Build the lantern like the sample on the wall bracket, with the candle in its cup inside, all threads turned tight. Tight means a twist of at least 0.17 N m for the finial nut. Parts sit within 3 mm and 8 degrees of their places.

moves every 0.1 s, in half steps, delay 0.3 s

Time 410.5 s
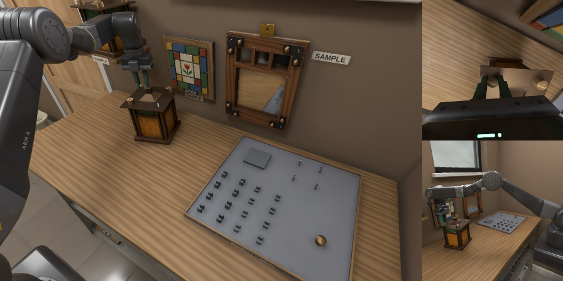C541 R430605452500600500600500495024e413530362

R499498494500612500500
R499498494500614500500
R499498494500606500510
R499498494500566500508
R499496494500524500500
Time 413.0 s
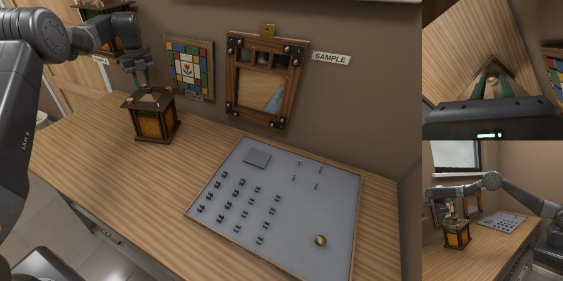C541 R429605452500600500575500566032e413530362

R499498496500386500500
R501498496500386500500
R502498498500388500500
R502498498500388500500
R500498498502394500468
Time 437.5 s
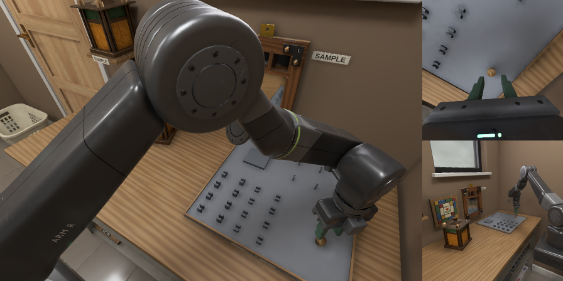C541 R570635312500600500598500518038e496521300

hold
R496498501
hold
R498498500500498500500
hold
R498498498500500500500
hold
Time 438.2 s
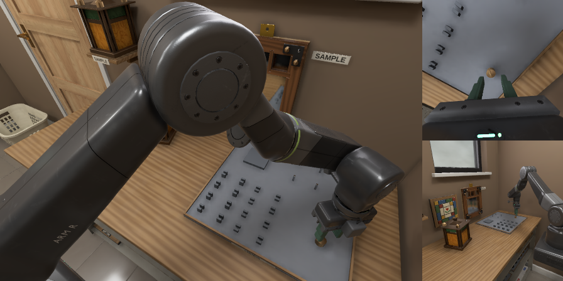C541 R570637312500600500598500518038e497522300

hold
hold
hold
hold
R495498503
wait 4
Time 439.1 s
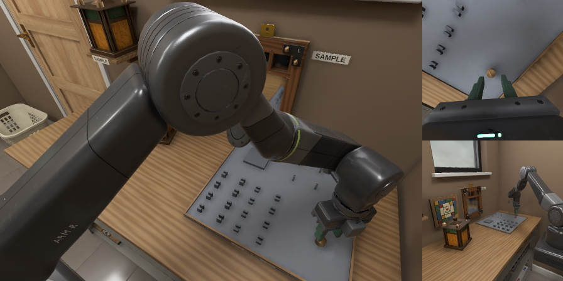C541 R570637312500600500598500518038e497522300

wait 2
R496504499500492500500
R494512499500486500500
R492528502500484500500
R494538501500486500500
R496538499
R498526498
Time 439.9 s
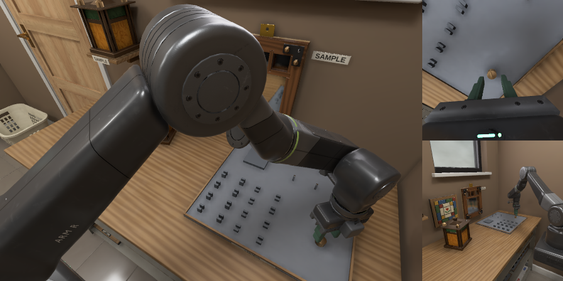C541 R569639313500600500597500525038e497523300

R496512499
R496504501
R498500500
hold
R498498498
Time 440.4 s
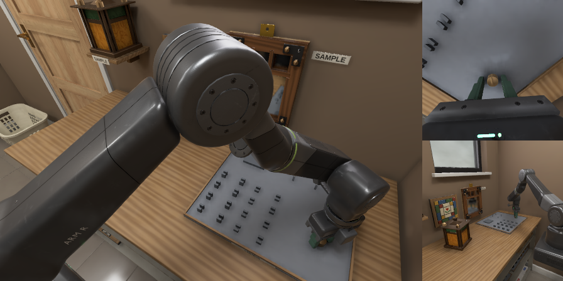C541 R569647313500600500596500529038e499527302

R498498498500498500462
hold
hold
hold
hold
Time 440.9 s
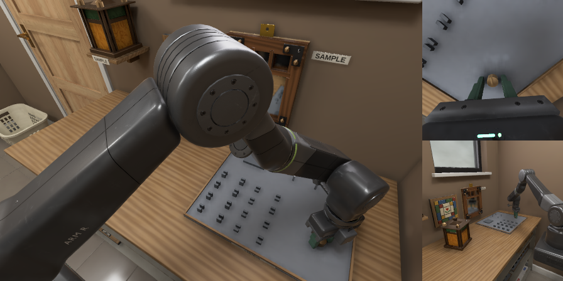C541 R569647313500600500595500530038e499527302

hold
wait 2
R496480501
R489460506500496498500
R467440527500484498500
R443428549500474500500
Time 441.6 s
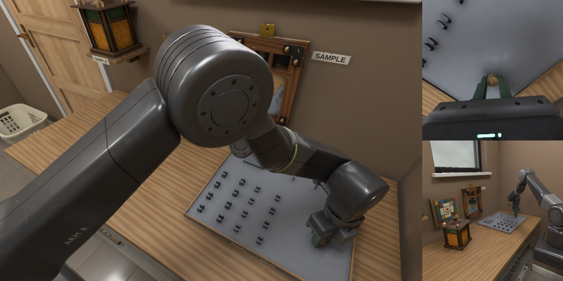C541 R569647313500600500595500530024e499527302

R420432570500466500500
R408446580500462500500
R403454585500458502500
R401456586500456502500
R401458586500454500500
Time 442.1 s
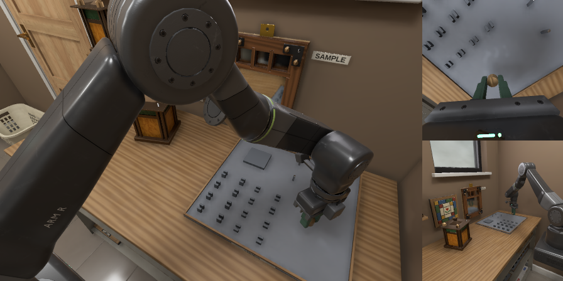C541 R558633322501600500589500546024e488514305

R402458588500452500500
R401456586500448502500
R401458586500448502500
R401458586500448500500
R401458586500446500500
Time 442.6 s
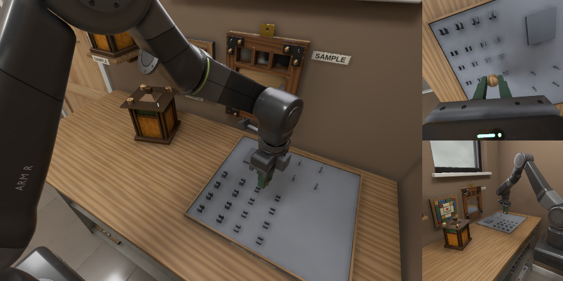C541 R532621346501600500563500578024e469502314

R403456585500446502500
R403458585500448502500
R403458585502448502500
R403458585502448500500
R403458585500450500500
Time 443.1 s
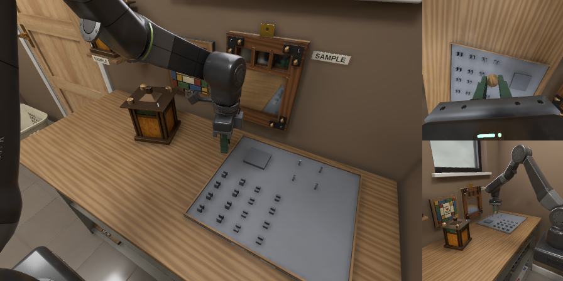C541 R506610369500600499518501598024e451495320

R403458585500454500500
R403458585500456502500
R403458585500458502500
R403460585500462502500
R406464581502466502500
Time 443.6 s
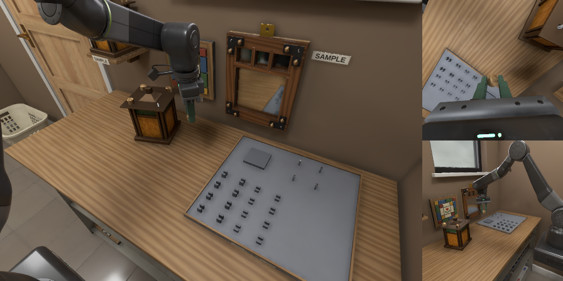C541 R480599392501600499471501596024e436493326

R418480570502474500500
R434500557500480500500
R460516535
R483520516
R496512501
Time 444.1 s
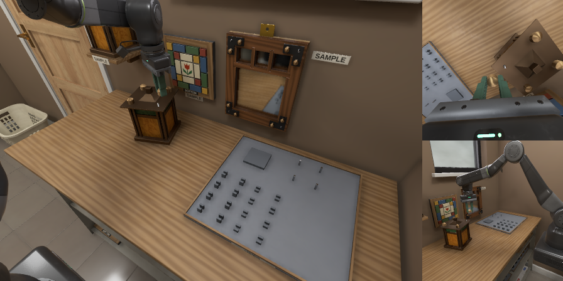C541 R457590413500600500443500582024e424497334

hold
hold
R502498498
hold
hold
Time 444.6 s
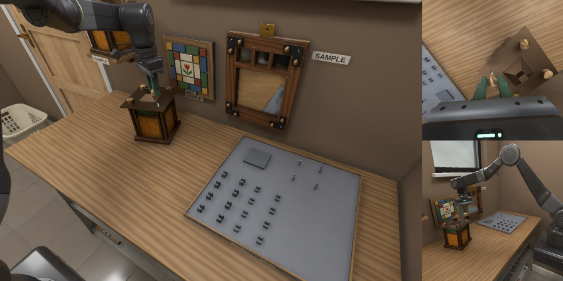C541 R450594420500600499438501578024e422500338

R503498495
R505498495
hold
hold
hold
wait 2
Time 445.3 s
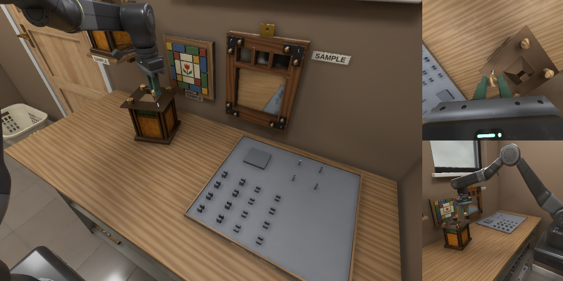C541 R450594419500600499438501578024e422500338

hold
R500510498
R500524498502500500500
R502534498
R502532498
R502524498
R500514498
R500510498
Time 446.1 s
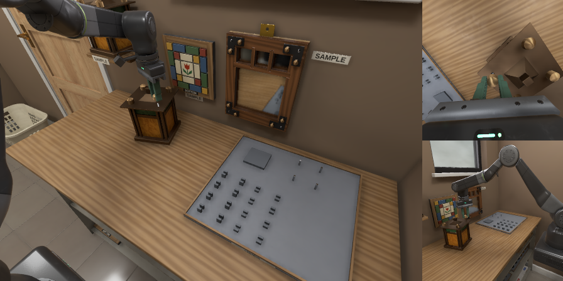C541 R451600419500600500438500578024e422501340

R500510498
R502510498
R501508496
hold
R500502498
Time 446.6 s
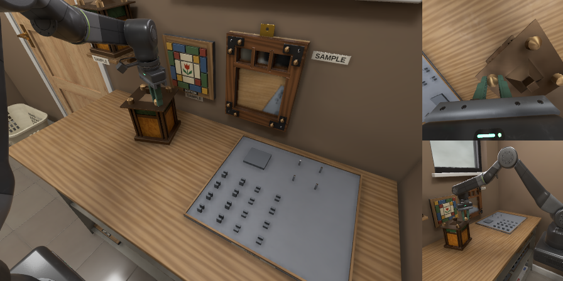C541 R451604420500600500438500578024e423503341

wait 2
R500502498500548502500
R499502496500596502500
R501502496500616500500
R501502496500618500500
R499502496500620500500
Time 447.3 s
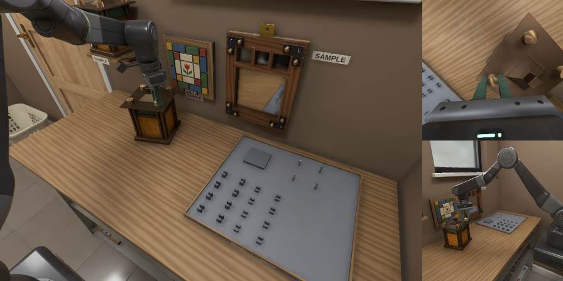C541 R451605419500600500457500590024e423503342

R499502496500620500500
R499502496500620500500
R499502496500620500500
R499502496500620500500
R499502496500620500500
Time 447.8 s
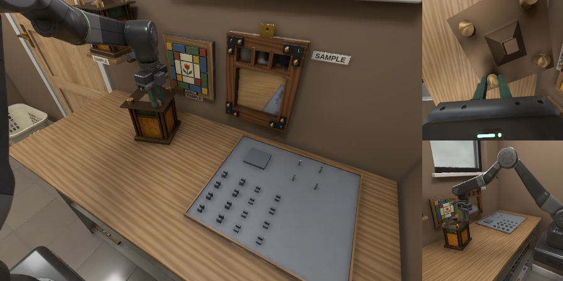C541 R451605419500600500560500580024e423503341

R499502496500620500500
R499502496500620502500
R499502496500620500500
R499502496500618500500
R497502496500618502500
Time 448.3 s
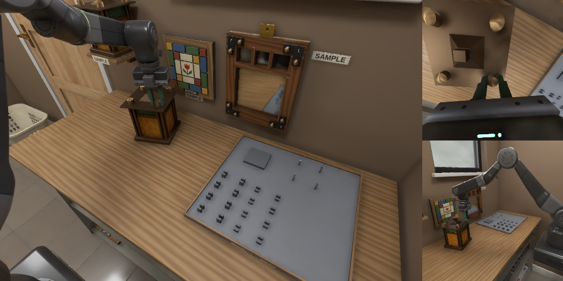C541 R451605419500600500599500484024e423503342

R497502496500620500500
R497502496500620500500
R497502496500620502500
R499502496500620502500
R500502498500620500500
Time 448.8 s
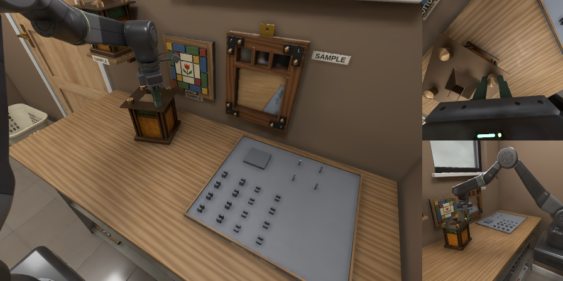C541 R450605419500600500531500405024e423503341

R500502498500620500500
R500502498502620500500
R500502498502620500500
R500504498500610502510
R500502498500570502508
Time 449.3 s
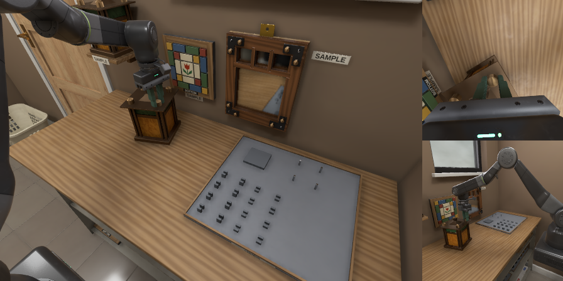C541 R450605419500600500438500421024e423503342

R500502498500528500500
hold
hold
R499498496
hold
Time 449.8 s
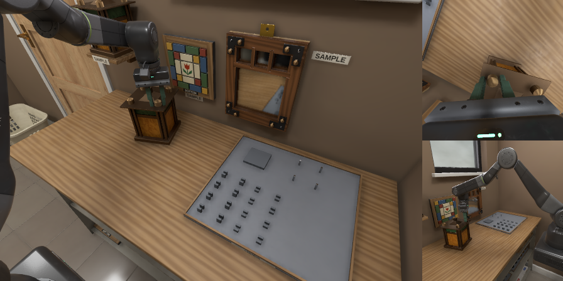C541 R450605420500600500401500485032e423504342

hold
hold
R502498498502452500500
R499498496502404500500
R499496496500384500500
R500496498500382500500
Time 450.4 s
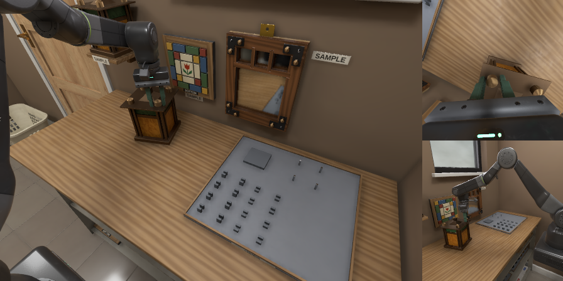C541 R450606420500600500402500481032e423504342

R502498498500382500500
R501498496500382500500
R501498496500382500500
R499498496500382500500
R500498498502382500500
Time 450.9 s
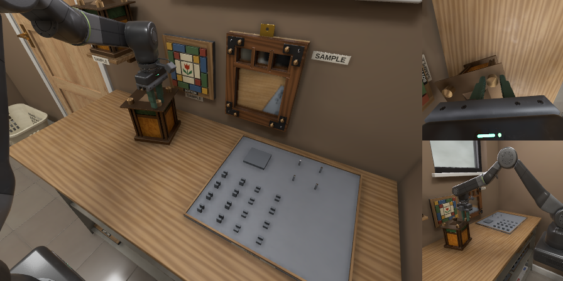C541 R450605419500600500459500409032e423503342

R502498498502382500500
R502498498500382498500
R502498498500382498500
R500498498500382500500
R501498496500382500500
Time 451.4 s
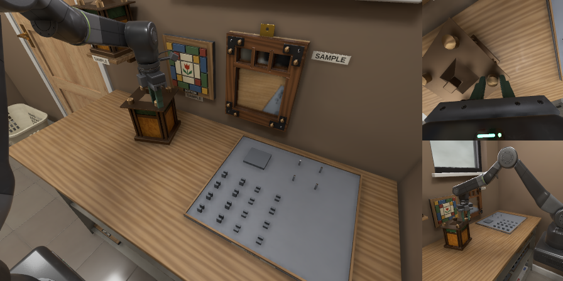C541 R450605419500600501562501421032e423503341

R502498498500382500500
R502498498500382500500
R500498498500382500500
R500498498502382500500
R500496498502382500500
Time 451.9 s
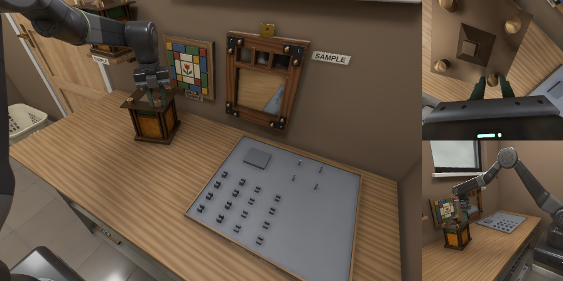C541 R451605419500600500596500529032e423503341

R501496496500382498500
R502498498500382498500
R500500498500382500500
R500498498500382500500
R500496498500390500468
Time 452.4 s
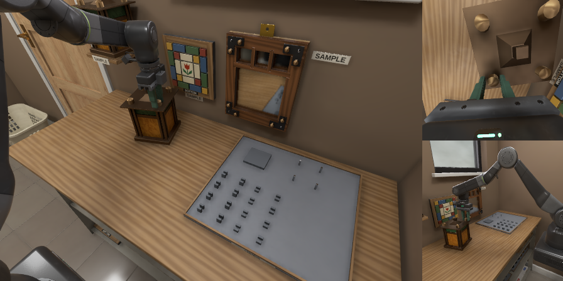C541 R451605419500600500529500596032e423503341

R500498498502430500500
hold
R501498496500496500500
hold
hold
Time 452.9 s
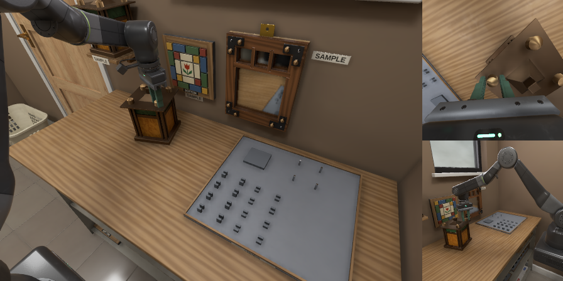C541 R450605419500600500439500579031e423503341

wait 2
R500498498500548500500
R500498498500598500500
R500498498500618500500
R499498496500618502500
R501498496500618502500
R501498496500618500500
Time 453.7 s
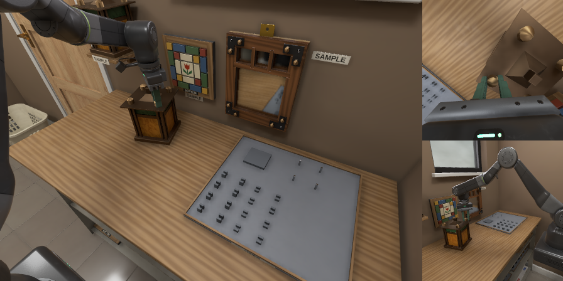C541 R450605419500600500468500595024e423503341

R501498496500618500500
R499498496500618500500
R499498496500618500500
R499498496500618502500
R499498496500618502500
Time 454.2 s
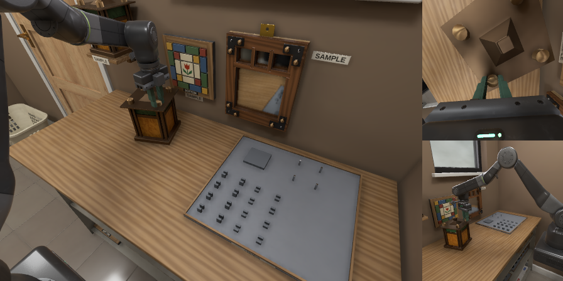C541 R450605419500600500569500572024e423503341

R499498496500618502500
R499498496500618502500
R499498496500618502500
R499498496500618502500
R499498496500618502500
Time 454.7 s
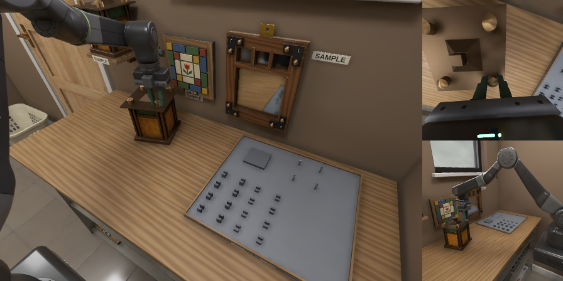C541 R451605420500600500599500483024e423503341

R499498496500618502500
R499498496500618502500
R499498496500618502500
R499498496502618500500
R499498496500618500500
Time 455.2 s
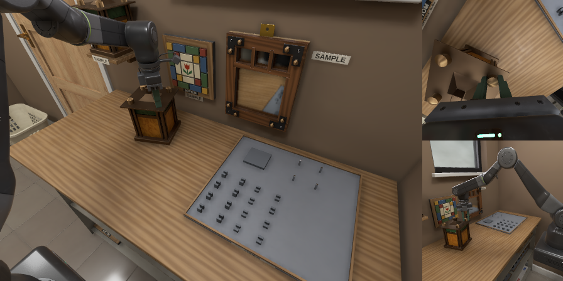C541 R451605419500600500520500402024e423503342

R499498496500618500500
R499498496502618500500
R500498498500610502510
R500498498500570500508
R500498498500526500500
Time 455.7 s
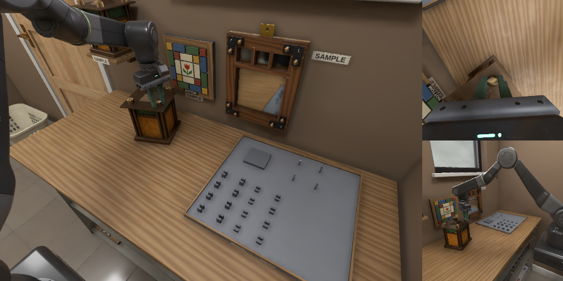C541 R451605419500600500422500437024e423503341

hold
hold
hold
R499498496502452500500
R499498496502404500500
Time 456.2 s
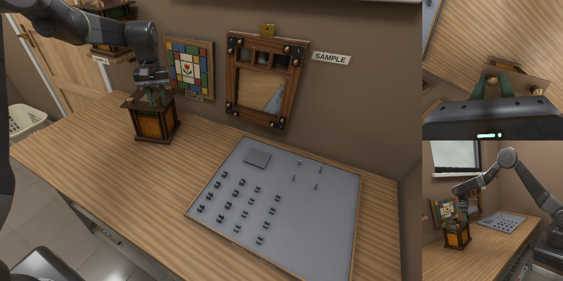C541 R450605419500600500401500485032e423503342

R500498498500384500500
R502498500500382500500
R502498498500382500500
R501498496500382500500
R499498496500382500500
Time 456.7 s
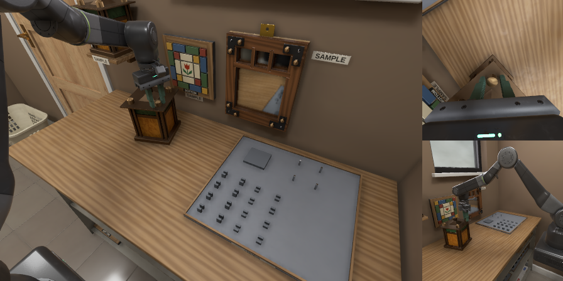C541 R450605419500600500432500427032e423503341

R500498498502382500500
R500498498502382500500
R502498498500382498500
R502498498500382498500
R500498498500382500500
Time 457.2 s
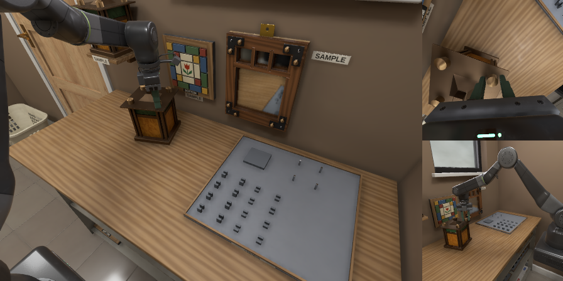C541 R450605419500600501534501406032e423503341

R499498496500382500500
R502498498500382500500
R502498498500382500500
R500498498500382500500
R499498496500382500500
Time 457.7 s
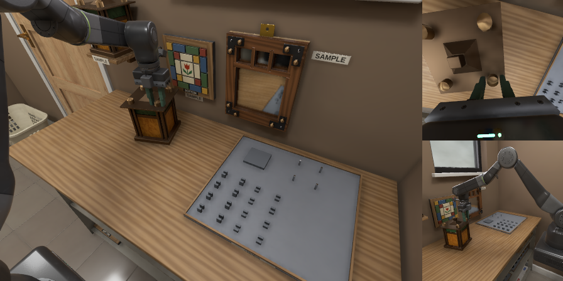C541 R450605419500600500597500476032e423503341

R500498498502382500500
R502498498502382500500
R502498498500382498500
R501498496500382498500
R500500498500382500500
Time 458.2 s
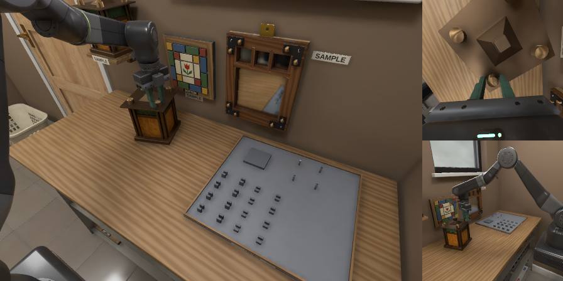C541 R450605419500600501558500582032e423503341

R500498498500382500500
R500498498500390500468
R499498496502430500500
hold
R502498498500496500500
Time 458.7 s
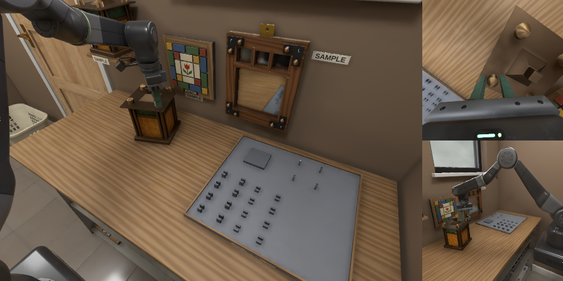C541 R450605419500600500455500589032e423503342

hold
hold
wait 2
R502498498500550500500
R502498498500598500500
R502498498500618500500
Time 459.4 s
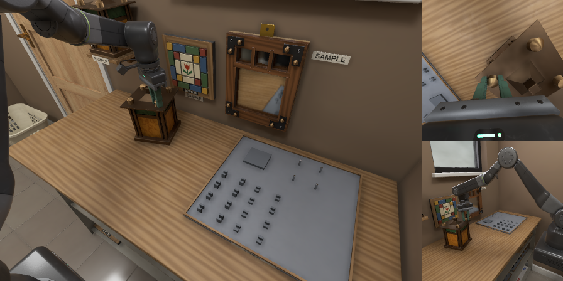C541 R450605419500600500437500578024e423503341

R502498498500618500500
R502498498500618500500
R501498496500618500500
R501498496500618500500
R501498496500618500500
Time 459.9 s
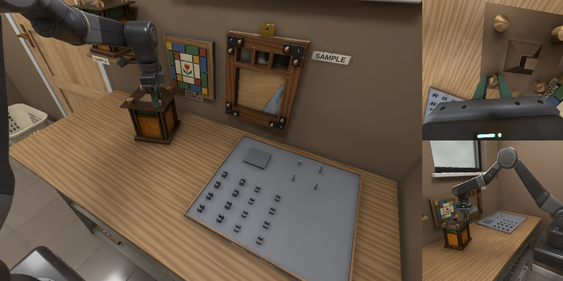C541 R450605419500600500510500599024e423503342

R501498496500618502500
R501498494500618502500
R501498494500618500500
R501498494500618500500
R499498494500618500500
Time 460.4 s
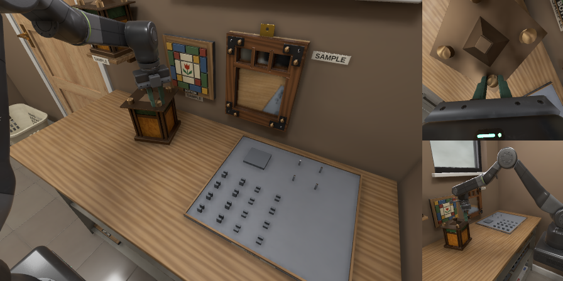C541 R450605420500600500588500547024e423503342

R499498494500618502500
R499498494500618502500
R499498494500618502500
R497498495500618502500
R497498496500618502500
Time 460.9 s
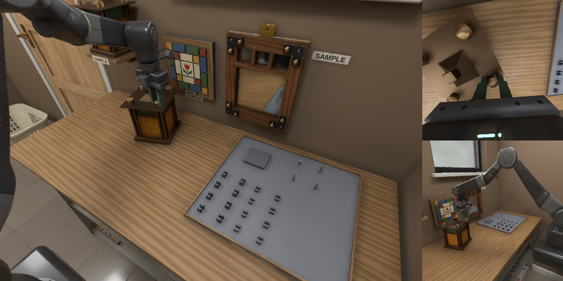C541 R451605420500600501576500435024e423503341

R497498496500618502500
R497498496500618502500
R497498496500618502500
R497498496502618502500
R498498498502618502500
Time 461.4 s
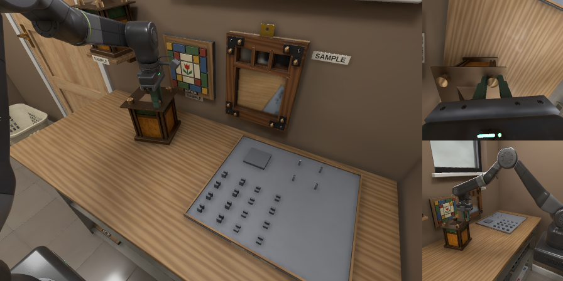C541 R451605419501600500488500401024e423503342

R498498498500610500510
R498498498500570500507
hold
hold
R500498498500500500500
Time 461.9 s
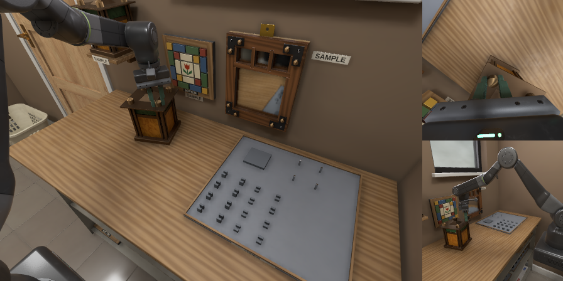C541 R451605419500600500406500465024e423503342

hold
hold
hold
R500498498502452500500
R500498498502404500500
R500498498500384500500
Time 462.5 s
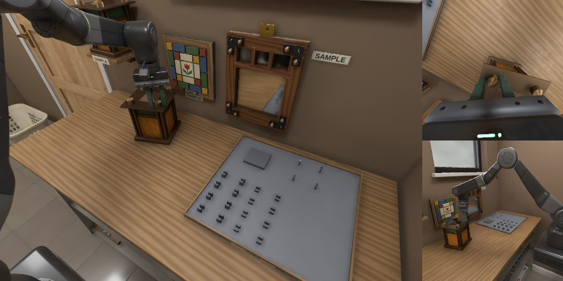C541 R450605419500600500401500485031e423503342

R502498498500382500500
R502498498500382500500
R499498496500382500500
R500498498500382500500
R500498498500382500500
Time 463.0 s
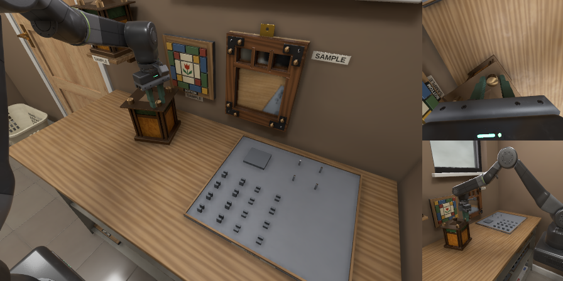C541 R450605419500600500440500420031e423503341

R502498498500382500500
R502498498500382500500
R502498498500382500500
R499498496500382498500
R499498496500382498500
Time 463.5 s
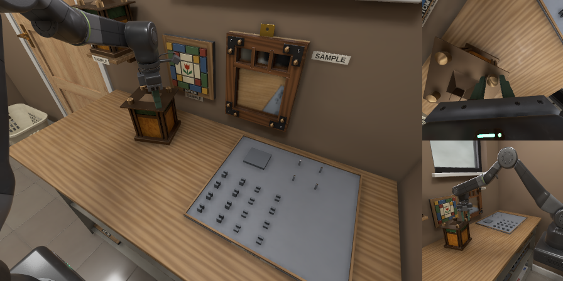C541 R450605419500600500544500410031e423503341

R500498498500382500500
R502500498500382500500
R502500498500382500500
R499498496500382500500
R500498498500382500500
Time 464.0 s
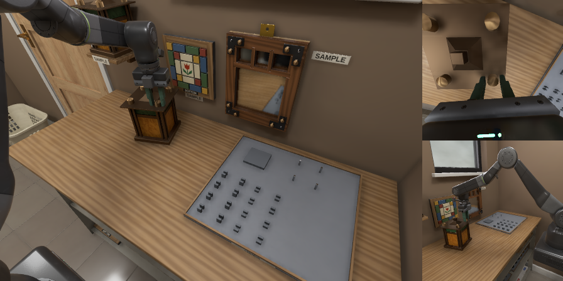C541 R450605419500600500599500486031e423503342

R500498498502382500500
R502498498502382500500
R501498496500382500500
R500498498500382500500
R500498498500382500500
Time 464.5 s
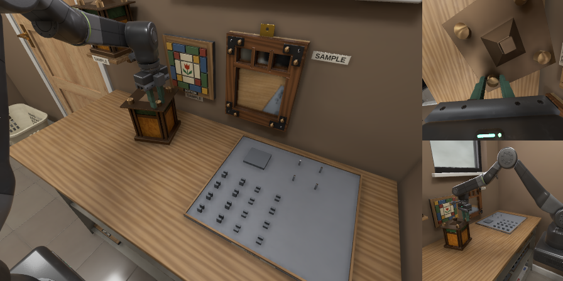C541 R450605419500600500549500587031e423503342

R500498498502390500469
R502498498502430500500
hold
hold
R502498498500500500500
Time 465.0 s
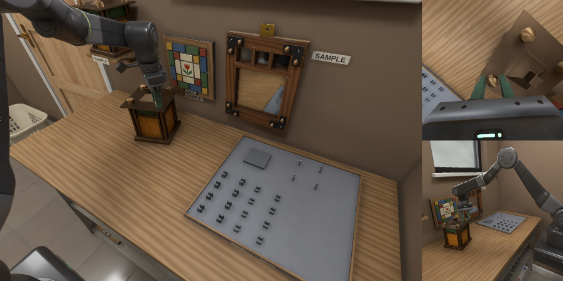C541 R450605419500600500447500585031e423503342

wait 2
R500498498500550500500
R500498498500598500500
R502498498500616500500
R501498496500616500500
R501498496500618500500
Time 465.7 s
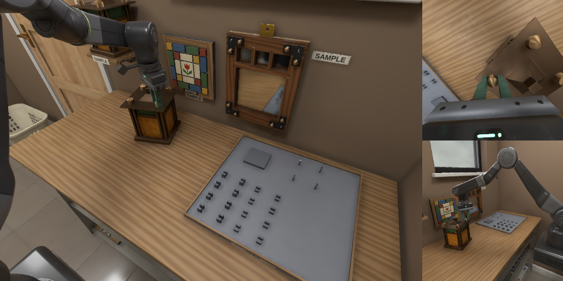C541 R450605419500600500440499580024e423503341

R501498496500618500500
R501498496500618500500
R501498496500618502500
R501498496500618502500
R499498496500618502500
